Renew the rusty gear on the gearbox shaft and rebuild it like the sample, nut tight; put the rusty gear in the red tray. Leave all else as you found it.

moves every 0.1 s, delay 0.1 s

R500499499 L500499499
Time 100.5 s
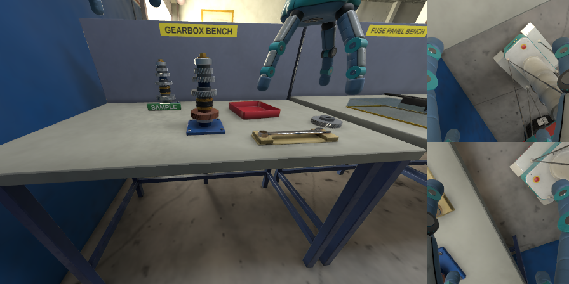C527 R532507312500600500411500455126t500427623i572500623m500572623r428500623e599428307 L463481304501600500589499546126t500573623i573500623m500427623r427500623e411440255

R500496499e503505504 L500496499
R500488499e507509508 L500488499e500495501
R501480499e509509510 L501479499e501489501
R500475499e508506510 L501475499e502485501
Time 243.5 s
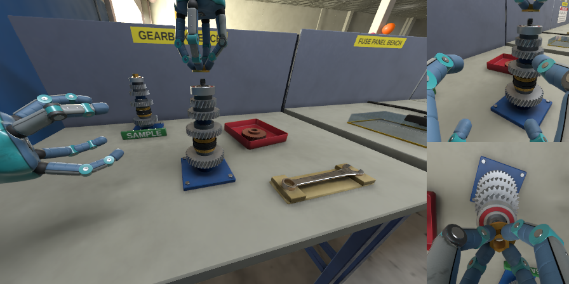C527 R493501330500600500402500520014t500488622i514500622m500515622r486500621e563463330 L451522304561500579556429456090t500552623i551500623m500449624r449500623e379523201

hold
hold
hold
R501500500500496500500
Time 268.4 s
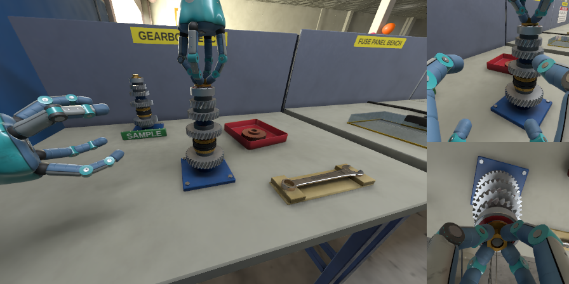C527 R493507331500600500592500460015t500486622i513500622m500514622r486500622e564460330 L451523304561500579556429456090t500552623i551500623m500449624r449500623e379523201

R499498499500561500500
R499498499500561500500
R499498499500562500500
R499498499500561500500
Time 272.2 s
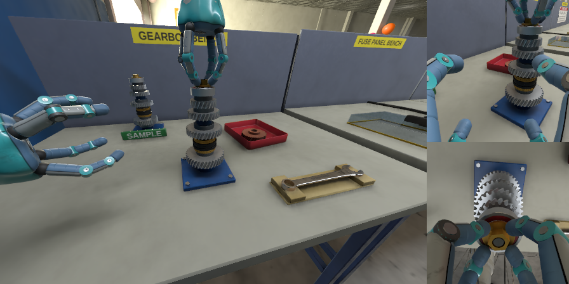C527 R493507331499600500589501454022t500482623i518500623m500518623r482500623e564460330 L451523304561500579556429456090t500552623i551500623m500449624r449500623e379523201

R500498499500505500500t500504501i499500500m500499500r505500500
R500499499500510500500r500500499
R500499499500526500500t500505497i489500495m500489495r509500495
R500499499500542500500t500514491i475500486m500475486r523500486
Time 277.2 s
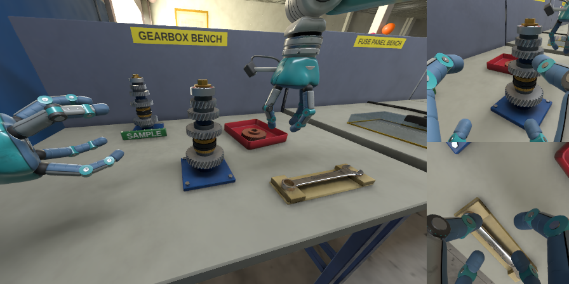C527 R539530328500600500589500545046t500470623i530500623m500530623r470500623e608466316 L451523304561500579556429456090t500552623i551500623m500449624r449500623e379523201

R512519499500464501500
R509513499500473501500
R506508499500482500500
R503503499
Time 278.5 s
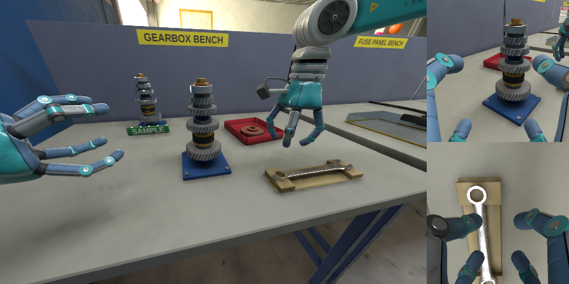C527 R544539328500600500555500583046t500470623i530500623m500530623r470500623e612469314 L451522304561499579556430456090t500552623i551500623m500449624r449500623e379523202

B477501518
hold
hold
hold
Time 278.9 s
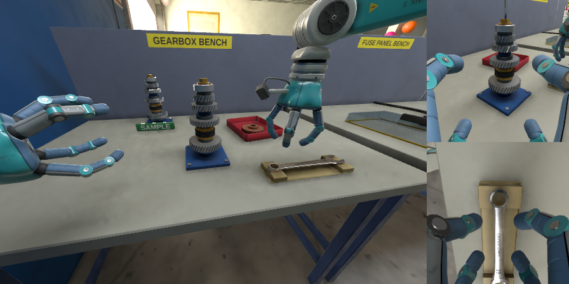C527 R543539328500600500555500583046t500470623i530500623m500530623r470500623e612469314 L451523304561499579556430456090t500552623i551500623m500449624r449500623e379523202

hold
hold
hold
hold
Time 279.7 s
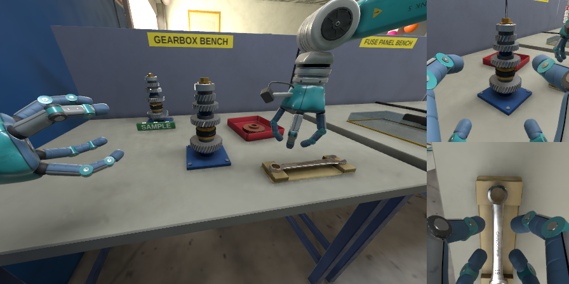C527 R547541328500600500555500583032t500477621i522500620m500522620r478500621e614469313 L451523304561500579556429456090t500552623i551500623m500449624r449500623e379523201

R532520506t500495502i507500503m500507503r493500503
R530520505r492500503
R522518503
R512515502
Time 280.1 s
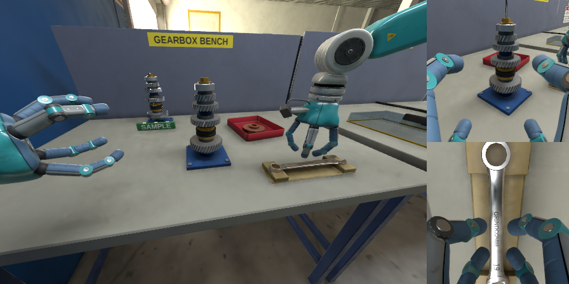C527 R560550331500600500555501583035t500475622i524500622m500524622r477500622e620468307 L451523304561500579556429456090t500552623i551500623m500449624r449500623e379523201

R506513501i502500501
R503512500
R501512499
R500510499
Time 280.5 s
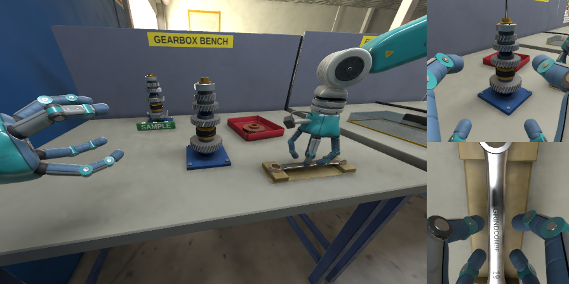C527 R562556332500600500555500583040t500473623i528500623m500527623r473500623e621470306 L451523304561500579556429456090t500552623i551500623m500449624r449500623e379523201

R500506499
hold
hold
hold
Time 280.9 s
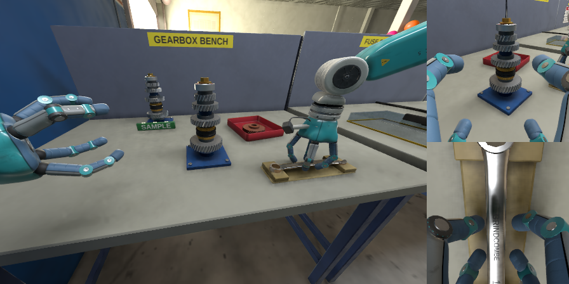C527 R562559331500600500555501583040t500473623i528500623m500527623r473500623e621472307 L451523304561500579556429456090t500552623i551500623m500449624r449500623e379523201

R500498499t500507500i491500500m500492500r508500500
R500498499501500500500t500511500i488500500m500489500r511500500
Rt500511500i488500500m500489500r512500500
Rt500501499i496500498m500498498r503500498
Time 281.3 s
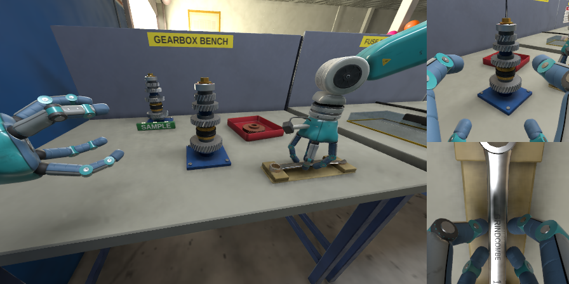C527 R562559331500600500555500583028t500480623i521500624m500521623r479500624e621471307 L451523304561500579556429456090t500552623i551500623m500449624r449500623e379523201

Rt500502497i492500495m500493496r507500495
Rt500506495i487500491m500488492r512500492
Rt500505497i491500495m500493496r508500496
Rt500503499i495500498m500495498r506500498
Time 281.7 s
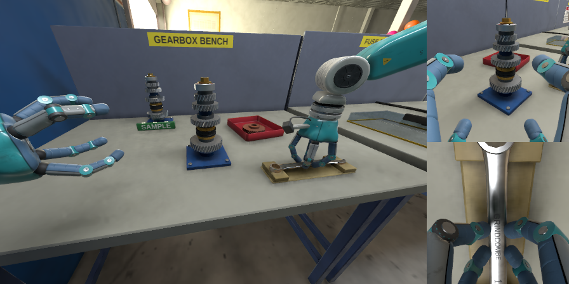C527 R562559331500600500555500583022t500482621i517500621m500518621r481500622e621471307 L451523304561500579556429456090t500552623i551500623m500449624r449500623e379523201

Ri494500498m500494498r507500498
Rt500503499i492500497m500492497r509500497
Rt500504499i491500497m500491497r510500496
Rt500505498i490500495m500490495r511500495
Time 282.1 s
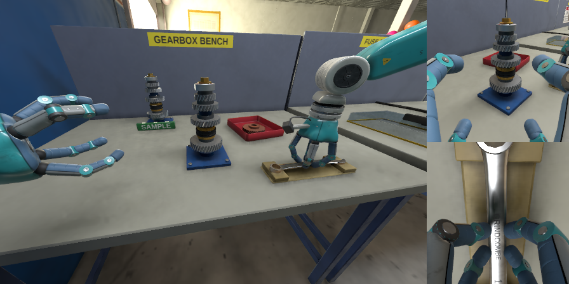C527 R562558331500600500555500583022t500482621i517500622m500518622r481500622e621471307 L451523304561500579556429456090t500552623i551500623m500449624r449500623e379523201

R500498499t500506498i489500495m500489495r513500495
R500491499t500507497i487500494m500487494r514500494
R500482500t500508497i486500493m500486493r515500493
R499469500500499499500t500509496i485500492m500485492r516500491
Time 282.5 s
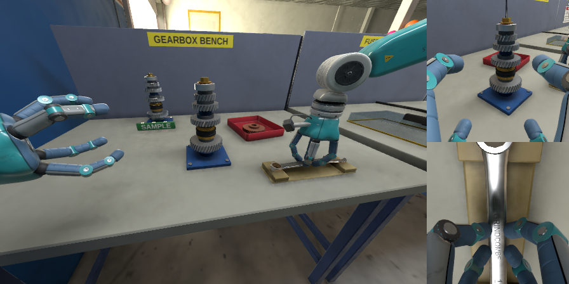C527 R562555331500600500556500583022t500483621i517500622m500518622r482500622e621470306 L451523304561500579556429456090t500552623i551500623m500449624r449500623e379523201

R496458499i484500491m500484491r517500490
R491452498500497500500t500510495i483500491m500483491r519500490
R487450497500495500500t500511494i482500490m500482490r520500489
R481450495500493500500t500512494i480500489m500481489r521500488
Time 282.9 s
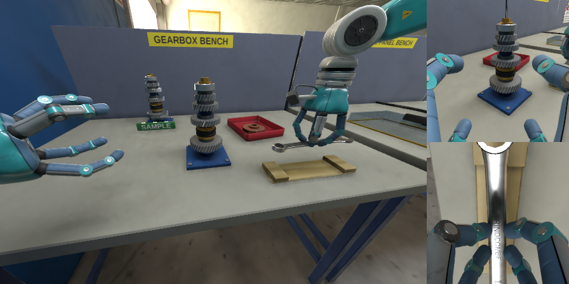C527 R559539331500600500553500585021t500483621i517500622m500517621r482500622e622464304 L451523304561500579556429456090t500552623i551500623m500449624r449500623e379523201

R477452494500491500500t500513493i479500488m500480488r522500487
R475454494500491500500i478500487m500479487r523500486e487491511
R474456494500491500500t500514492i477500486m500478487r524500485e483491514
R471457493500489500500t500515491i476500485m500477486r525500484
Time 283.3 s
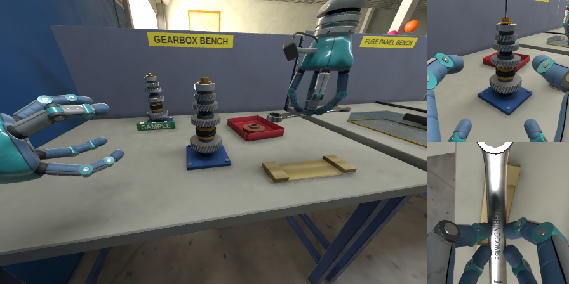C527 R550519328500600500542500591021t500483621i516500622m500517621r482500622e619459306 L451523304561500579556429456090t500552623i551500623m500449624r449500623e379523201

R468459493500488500500t500516491i476500484m500476485r526500483
R465466492500486500500t500517490i475500483m500475484r527500482
R461472490500484500500i474500482m500474483r528500481
R458481489500482500500t500518489i473500481m500473482r529500480
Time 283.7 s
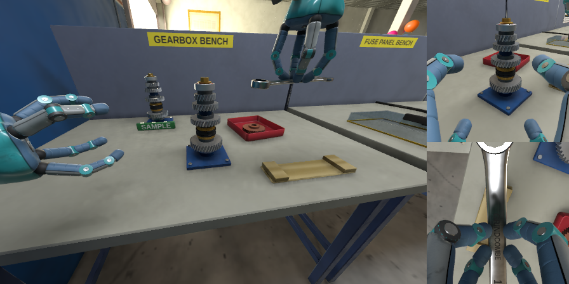C527 R535504325500600501523499597021t500483621i516500621m500517621r482500622e608457315 L451523304561500579556429456090t500552623i551500623m500449624r449500623e379523201

R457488490500481500500t500519488i472500480m500472481r530500479
R459492490500481500500i471500479m500471480r531500478
R464494491500483500500t500520487i470500478m500470479r532500477
R474496493500488500500e472500509
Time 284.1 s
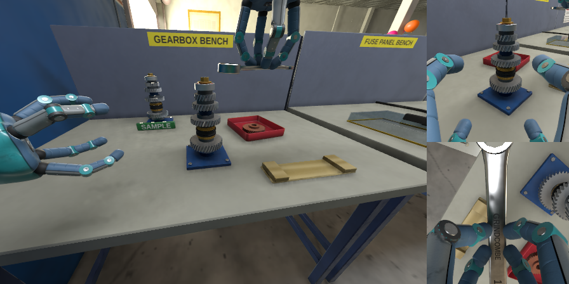C527 R518500321501600500496500600020t500483621i516500621m500517621r482500622e590458325 L451523304561500579556429456090t500552623i551500623m500449624r449500623e379523201

R483497495500493500500e482498505
R492498497500496500500e491498502
hold
hold
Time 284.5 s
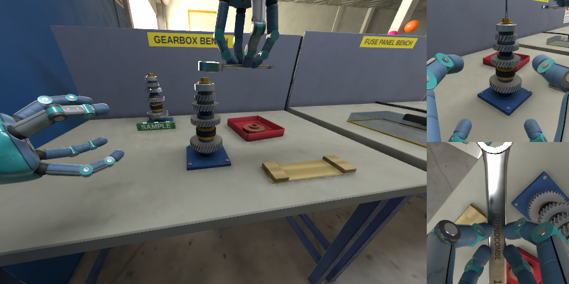C527 R511499320501600500486500599020t500483621i516500621m500517621r482500622e581458327 L451523304561500579556429456090t500552623i551500623m500449624r449500623e379523201

hold
R501500499500493500500
R502501500500484499500
R504503500500473499500
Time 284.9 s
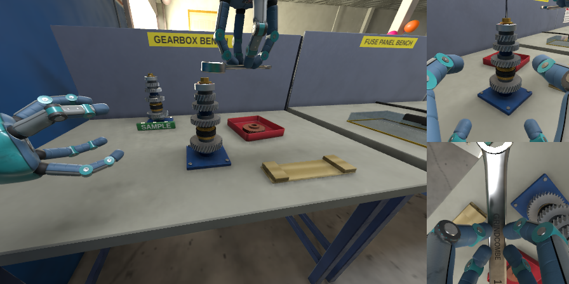C527 R511500320501600500479500598020t500483621i516500621m500517621r482500622e581458327 L451523304561500579556429456090t500552623i551500623m500449624r449500623e379523201

R505505500499464498500
R506507500500457498500
R506507501500454499500
R507507500500455499500e506505499
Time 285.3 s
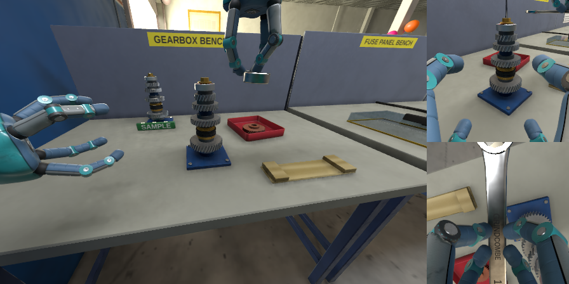C527 R514503320504600501431502572020t500483621i516500621m500517621r482500622e582462328 L451523304561500579556429456090t500552623i551500623m500449624r449500623e379523201

R506506500501458500500
R504504501501467500500
R501502502500477500500
R498500503500487500500
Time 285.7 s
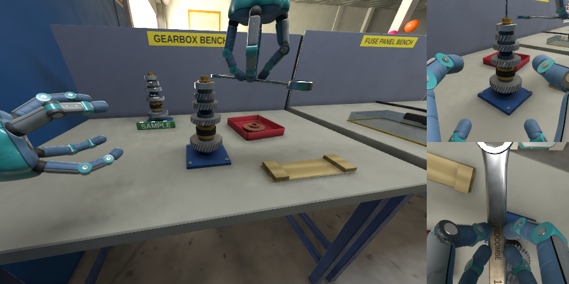C527 R516505321503600503403503526020t500483621i516500621m500517621r482500622e584463327 L451522304561500579556429456090t500552623i551500623m500449624r449500623e379523201

R494499504500494500500
R493499505
R493499506
R493498506
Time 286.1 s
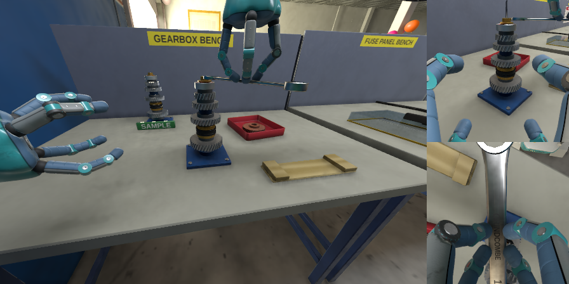C527 R513505323503600503402503517020t500483621i516500621m500517621r482500622e582465328 L451522304561500579556429456090t500552623i551500623m500449624r449500623e379523201

R492498507
R490498508501500501500
R492499506501501500500
hold
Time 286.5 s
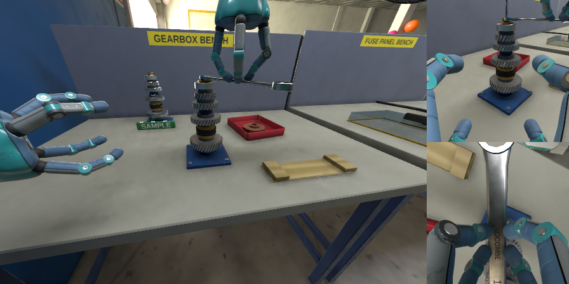C527 R510505326504600503402503518020t500483621i516500621m500517621r482500622e579465329 L451522304561500579556429456090t500552623i551500623m500449624r449500623e379523201

R499498501
hold
hold
R497498498500504501500
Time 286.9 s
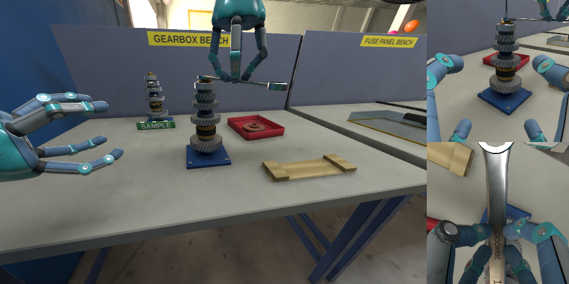C527 R509505327504600504402503519020t500483621i516500621m500517621r482500622e578465329 L451522304561500579556429456090t500552623i551500623m500449624r449500623e379523201

R494498496500508500500
R492498494500510500500
R490498494500511500500
R489498494500511501500
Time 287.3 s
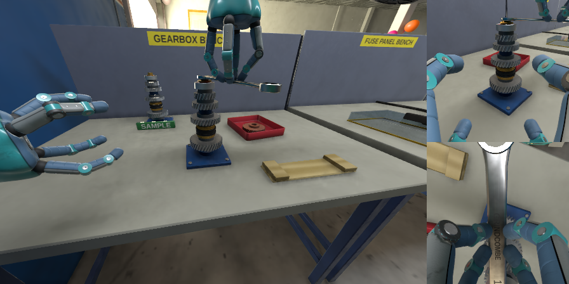C527 R507506325504600503404503529020t500483621i516500621m500517621r482500622e575465329 L451522304561500579556429456090t500552623i551500623m500449624r449500623e379523201

R489498494500511501500
R488498494500511501500
R487498494499511501500
R486498495499510501500
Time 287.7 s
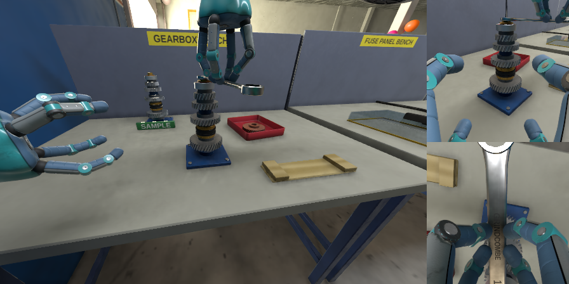C527 R503506323505600503410503543020t500483621i516500622m500517621r482500622e571465330 L451522304561500579556429456090t500552623i551500623m500449624r449500623e379523201

R487497495499508501500
R490497497500505501500
hold
R492496497
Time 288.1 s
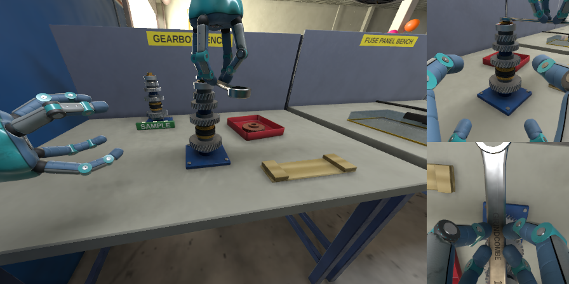C528 R500506323506600503414503551021t500482621i516500622m500517621r482500622e567465330 L451522304561500579556430456090t500552623i551500623m500449624r449500623e378523201

hold
R493496497499501502500
R496496498499500502500
R499497498499498502500
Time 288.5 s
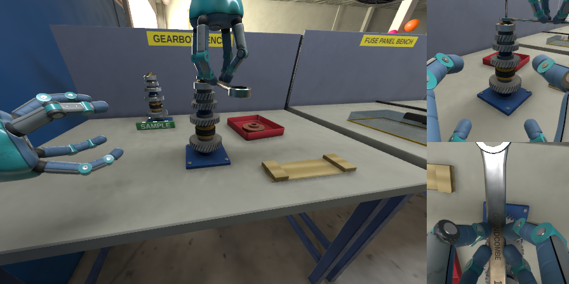C528 R501506323506600503414504551020t500482621i516500622m500517621r482500622e567465330 L451522304561500579556430456090t500552623i551500623m500449624r449500623e378523201

R502497498499498502500
R504497496500498502500
R507497491
R510496485
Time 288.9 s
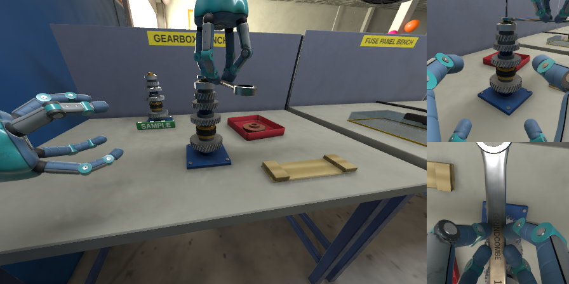C528 R503506322504600503412502548020t500483621i516500622m500517621r482500622e571465330 L451522304561500579556429456090t500552623i551500623m500449624r449500623e379523201

R512494482499500500500
R511492483
R508486488
R506481493500501500500e506482497
